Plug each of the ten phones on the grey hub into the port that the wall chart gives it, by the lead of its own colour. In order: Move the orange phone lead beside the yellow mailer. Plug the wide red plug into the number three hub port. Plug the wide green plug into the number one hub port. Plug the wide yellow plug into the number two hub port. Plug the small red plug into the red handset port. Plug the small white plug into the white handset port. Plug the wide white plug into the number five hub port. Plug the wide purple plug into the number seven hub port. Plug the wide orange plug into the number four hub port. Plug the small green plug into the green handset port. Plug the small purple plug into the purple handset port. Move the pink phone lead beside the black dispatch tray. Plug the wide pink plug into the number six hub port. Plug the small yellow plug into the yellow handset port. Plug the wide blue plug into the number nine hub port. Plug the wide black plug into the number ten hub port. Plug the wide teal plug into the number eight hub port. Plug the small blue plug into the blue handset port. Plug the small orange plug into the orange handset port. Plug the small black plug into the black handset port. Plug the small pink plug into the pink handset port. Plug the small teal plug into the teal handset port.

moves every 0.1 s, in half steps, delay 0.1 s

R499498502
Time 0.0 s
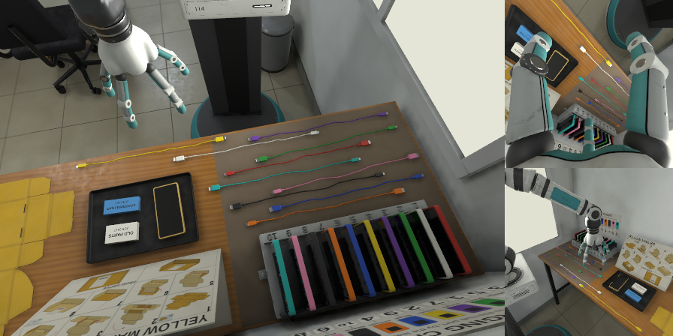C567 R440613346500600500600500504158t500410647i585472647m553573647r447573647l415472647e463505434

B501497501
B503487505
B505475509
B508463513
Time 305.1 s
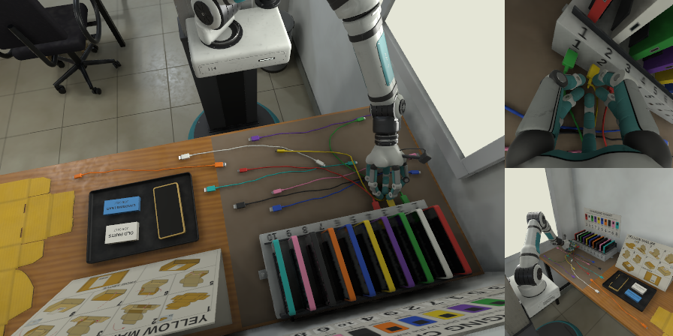C567 R596686309510562422402521504032t500474647i523493646m515519647r488518647l480493647e530572396

R496486509l494499500
R495478512m499500500
R495470514t500501500l498500501
R494462518l501500500
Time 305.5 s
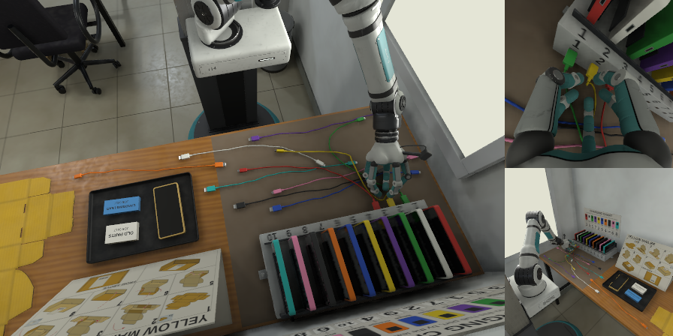C567 R595684311511562422402521504035t500474646i524492646m515521647r485520646l474492646e529570397

R493458520l502501500
R494458524
R494466524
R494478516
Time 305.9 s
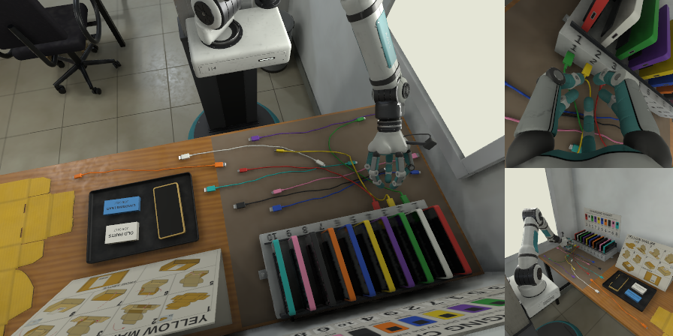C567 R594676315511562422402521504034t500475646i524492646m515521646r485520646l475492646e526564401

hold
R498498500
hold
R497496503500502500500t500498500i502499500m501502500r499502500l498499500
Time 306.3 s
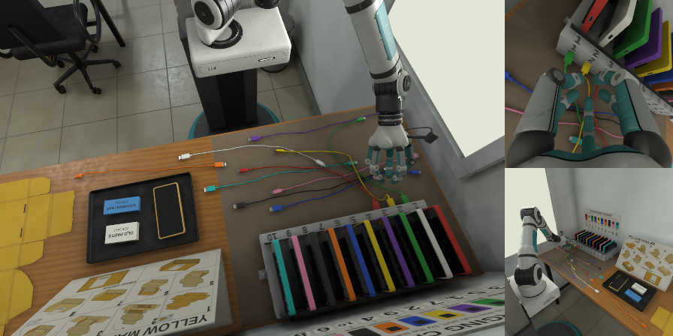C567 R594673317511562422402521504034t500475646i524492646m515521646r485520646l476492646e525562403

R491490504505512497500t500494500i506498500m504504500r497505500l495498500
R483484508511522493500t500491500i509497500m506507500r495507500l492497500
R472478513518536489500t500489500i511496500m507509500r494509500l490496500
R463472515527550485500i509497500m505508500r494508500l491497500
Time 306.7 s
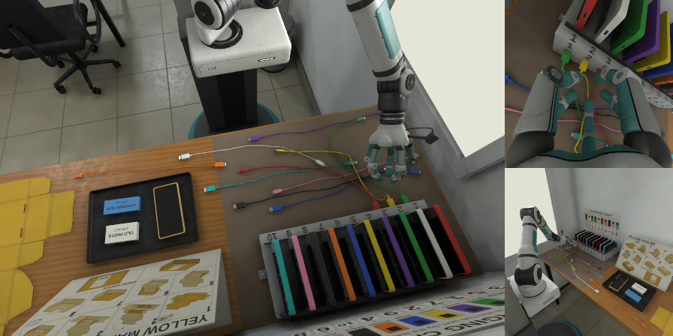C567 R592672318504566425404524517047t500468646i530490646m518525646r482525646l470491646e523561404

R457466519533562482500t500495500r496505500
R451464520536568481500
R448464523540572480500
R446460524540574478500
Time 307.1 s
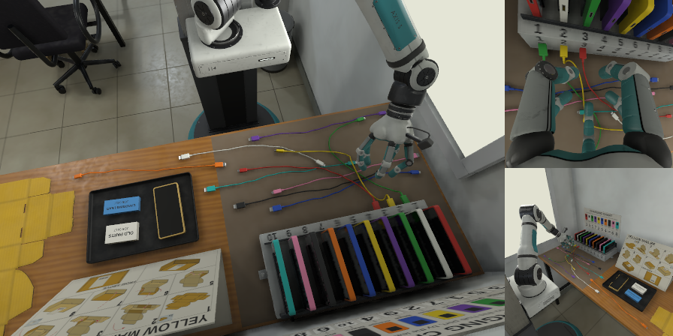C567 R582665323484583447427526563061t500462646i537488646m522531646r477531646l463488646e518558402

R444460524540576478500
R442462523540576478500
R440466515530578478500
R436474508516582482500
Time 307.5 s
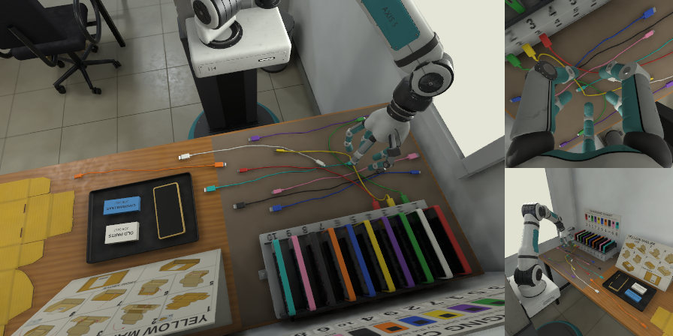C567 R570658328480597484477511597061t500461646i537488646m522532646r477531646l463488646e510554399

R435480504505584486500
R433482502499586488500
R432482500497586488500
R432484500497586488500
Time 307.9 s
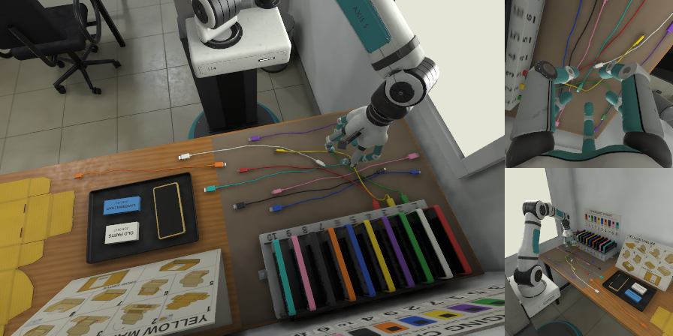C567 R556654330487599498541508591061t500461646i537488646m522532646r477531646l463488646e501549400

R433484502497586488500
R433484502497586488500
R433484502497584488500
R435484502497584488500
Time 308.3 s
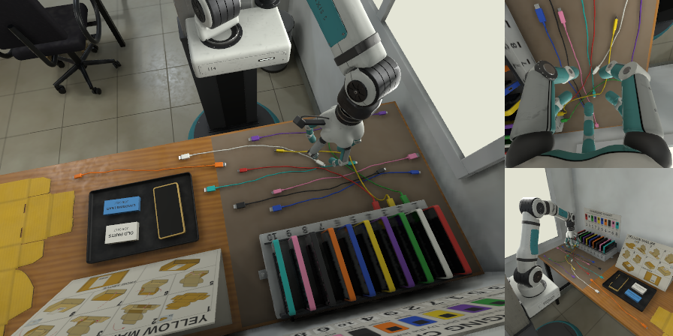C567 R542651330496600501588503547061t500461646i537488646m522532646r477531646l463488646e490543405

R435486495496586493500
R437490489500586498500
R438494484500586500500
R438494482500586502500
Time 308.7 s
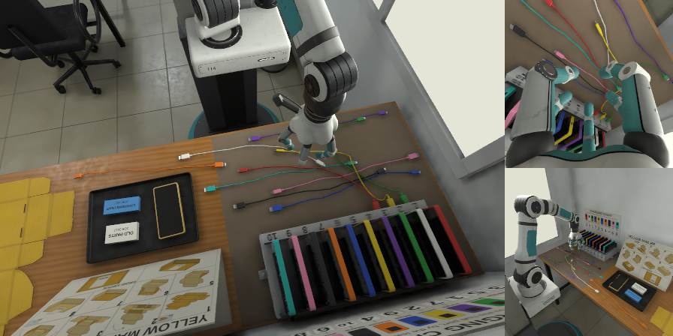C567 R529649328501600500599499483061t500461646i537488646m522532646r477531646l463488646e484541408

R438494484500586502500
R438494484500586500500
R438492484500586500500
R438492482500586500500
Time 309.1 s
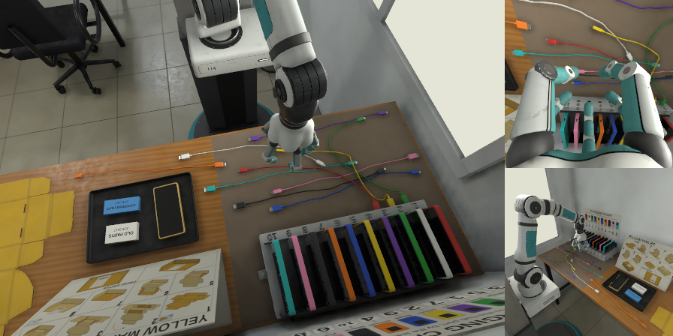C567 R517648325501600500574499432061t500461646i537488646m522532646r477531646l463488646e481540409

R438494482500586500500
R440494482500586502500
R441496479500586502500
R443498477500588500500
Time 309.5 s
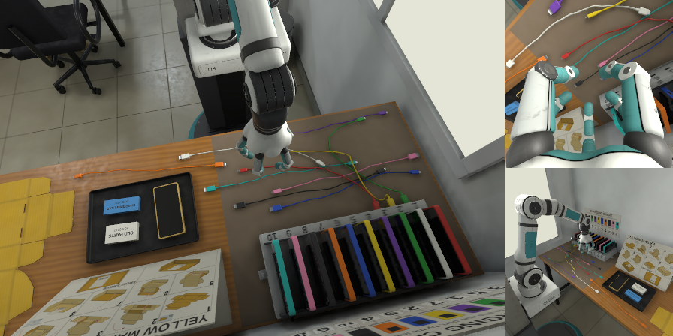C567 R504647320501600500517500401061t500461646i537488646m522532646r477531646l463488646e478540408

R445498477498588500500
R447498476498586500500
R447498476500586500500
R445498477500586500500
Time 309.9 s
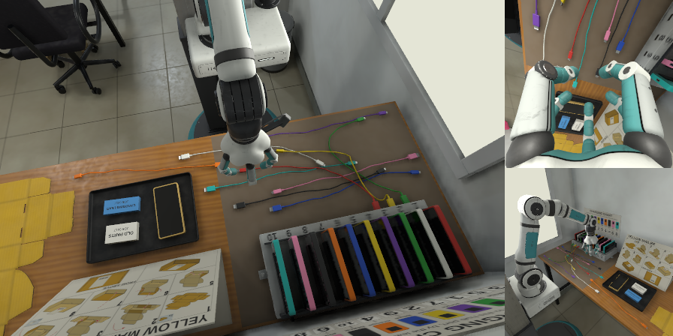C567 R493647315500600499453499412061t500461646i537488646m522532646r477531646l463488646e475540406

R445498477500586500500
R445498477500586500500
R446500474500586502500
R448502472500586502500
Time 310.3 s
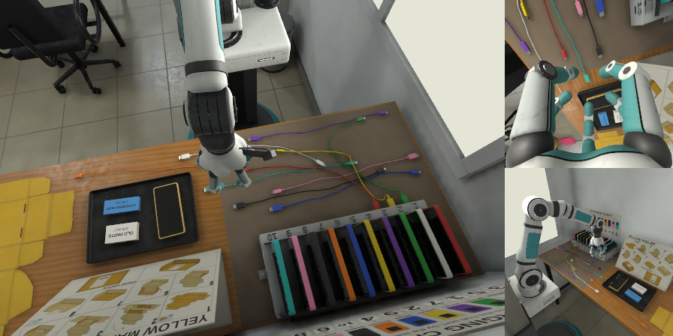C567 R479647309500600500406500467061t500461646i537488646m522532646r477531646l463488646e472542401

R451502469502586500500
R453502468502586500500
R453504466502586500500
R453504466502586500500
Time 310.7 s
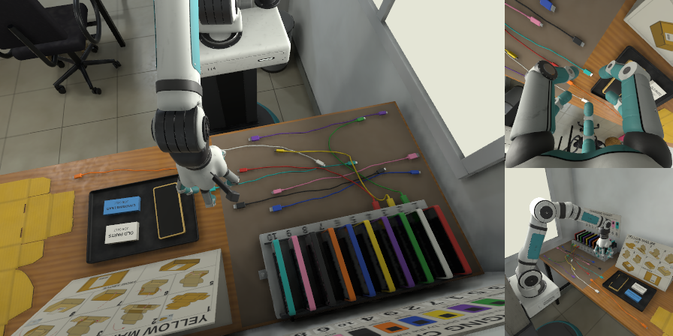C567 R469647301501600502405500531061t500461646i537488646m522532646r477531646l463488646e469546393

R455504470504584499500
R458504471502580501500
R463504474502568501500
R468502479502556500500
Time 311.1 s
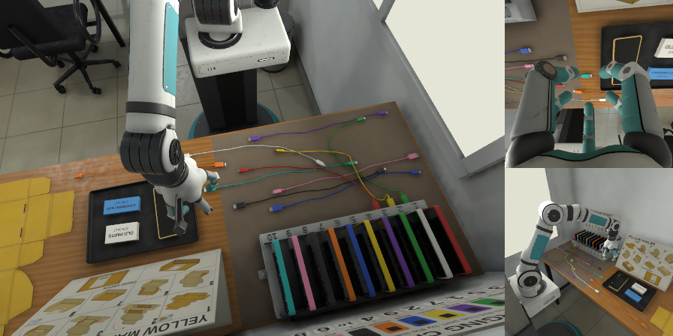C567 R459649294502600503441499581061t500461646i537488646m522532646r477531646l463488646e465550386

R476500485500544500500
R484500492500530500500
R493498496500516500500
hold
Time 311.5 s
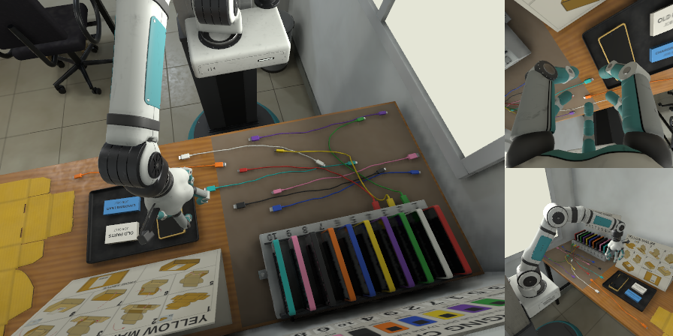C567 R455649291504600504467498594061t500461646i537488646m522532646r477531646l463488646e464552384

hold
R499498502
hold
B498504500
B493511500
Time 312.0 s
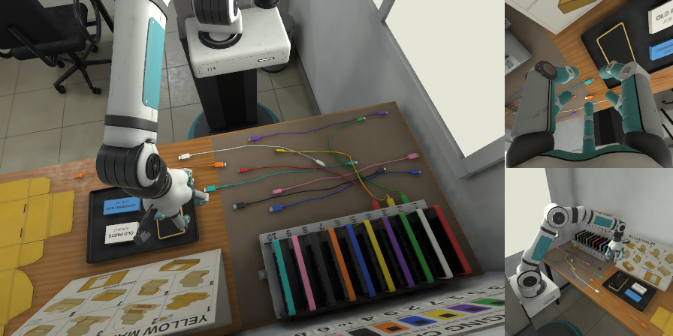C567 R455649291504600504468498595061t500461646i537488646m522532646r477531646l463488646e464552385

B488519500
B483526500
B479533499
B475539499
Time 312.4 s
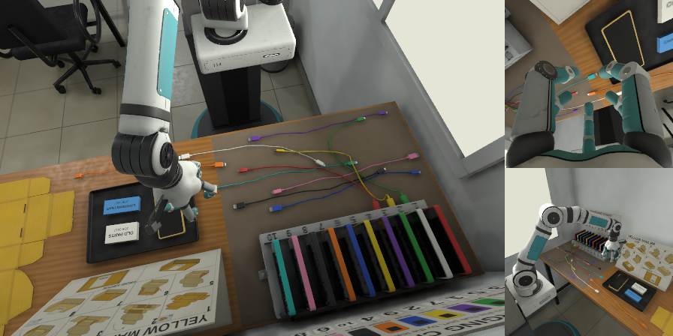C567 R462649299504600504468498595061t500461646i537488646m522532646r477531646l463488646e473551394

B472544500
B470547500
B468550499
B468550499
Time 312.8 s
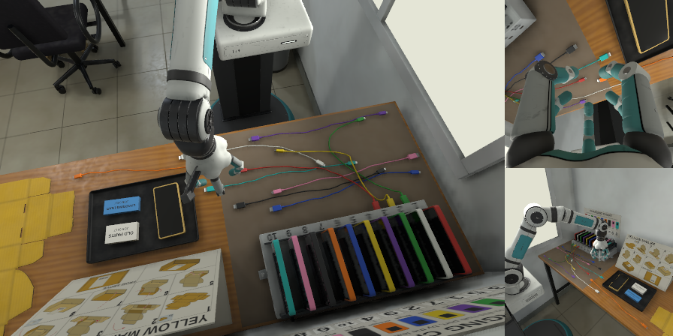C567 R479649315504600504468498595061t500461646i537488646m522532646r477531646l463488646e490552411

B469550499
B470548500
B472544500
B475539500
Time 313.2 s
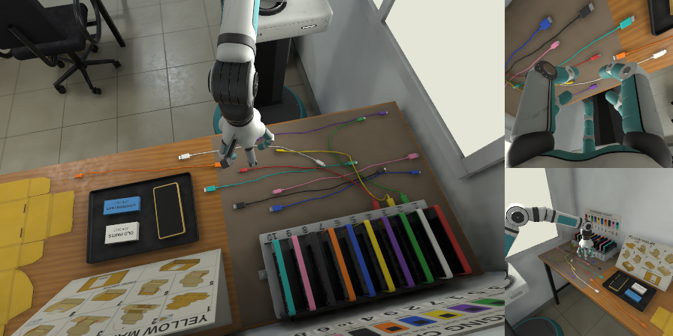C567 R495649331504600504468498595061t500461646i537488646m522532646r477531646l463488646e504552424

B478534499
B482527499
B487520500
B493512500
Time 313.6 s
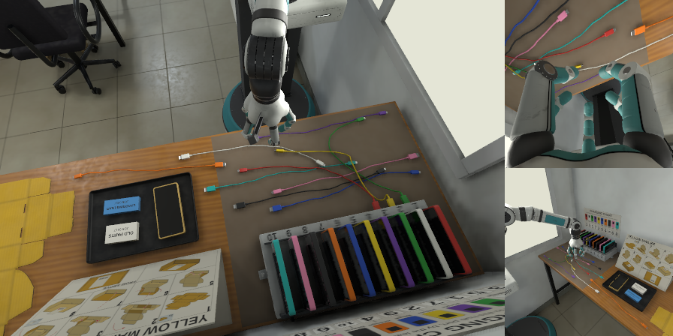C567 R508649345503600503468498595061t500461646i537488646m522532646r477531646l463488646e518552438

hold
hold
hold
hold
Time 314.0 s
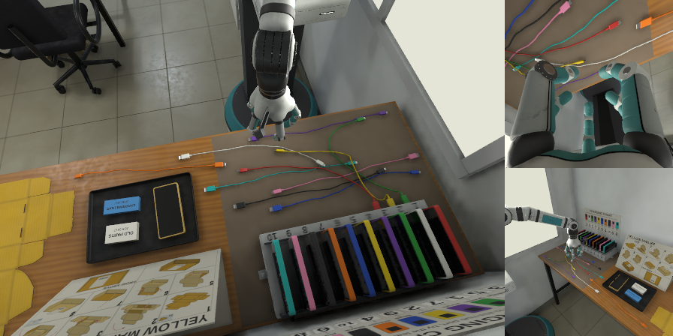C567 R509649346504600504468498595061t500461646i537488646m522532646r477531646l463488646e519552439

hold
hold
hold
hold
R499504502e500508498
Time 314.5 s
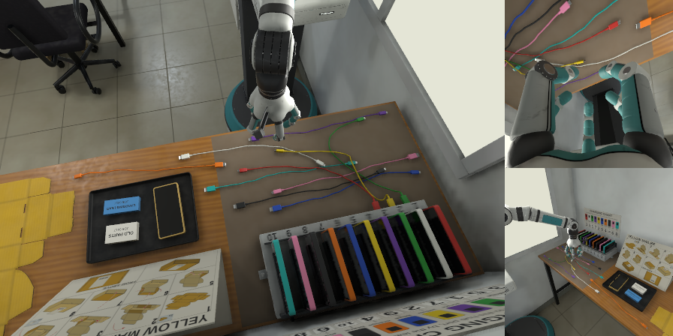C567 R510649346504600504468498595061t500461646i537488646m522532646r477531646l463488646e519552439

R499518502e500522498
R500536502e500536498
R500546502e500544498
R499548502e500546498
